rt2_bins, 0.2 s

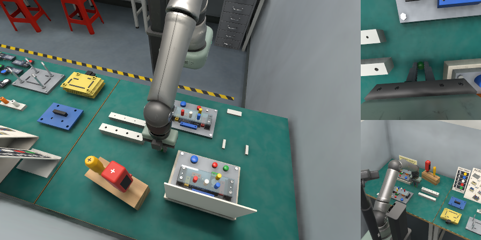R 68 -594 838, 0 0 -100, 100 -1 0, 17. Base. Camera 184 -849 1440, -11 55 -83, 97 26 4

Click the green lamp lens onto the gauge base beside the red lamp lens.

0 130 131 142 128 128 128 222 128 128 128
